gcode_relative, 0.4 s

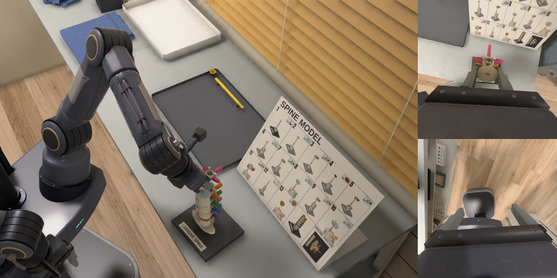R 370 -152 1042, 0 0 -100, 0 -100 0, 110. L 497 248 1049, 16 48 -86, 95 -32 0, 43. Base. Camera 866 -298 1981, -35 55 -76, 85 53 -1

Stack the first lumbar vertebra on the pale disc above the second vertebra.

T2 G91 G1 X-0.2 Y0.6 Z-17.5 A0.0 B0.0 C0.0 S37.4
